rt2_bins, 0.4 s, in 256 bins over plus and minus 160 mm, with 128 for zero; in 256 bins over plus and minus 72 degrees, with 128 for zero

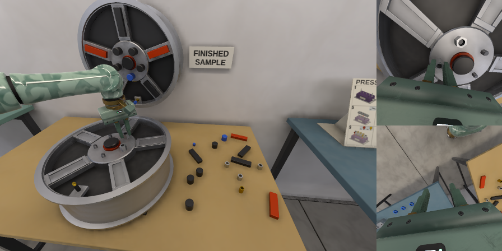R 390 -421 282, 1 0 -100, 0 100 0, 50. L 519 427 186, 0 0 -100, -87 49 0, 18. Base. Head 21 34. Camera 193 32 528, 77 30 -56, 37 -93 0

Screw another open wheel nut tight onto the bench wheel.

0 128 128 128 128 128 128 139 128 128 128 128 128 47 255 128 128 128 128 128
